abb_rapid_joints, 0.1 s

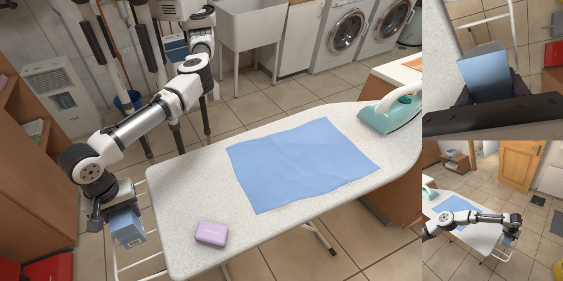R joints 61 96 96 47 -97 -89 -63, 307 -686 931, 2 -1 -100, -71 -71 -1, 55. Torso joints 640. Camera 664 -823 1469, -33 62 -71, 92 38 -9
MoveAbsJ [61.2,95.7,95.9,47.3,-97.3,-89.4,-63.3], vmax, fine, tool0;
g_MoveTo 54.6;
Set_torso [639.6];

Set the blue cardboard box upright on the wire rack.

g_MoveTo 81.6;
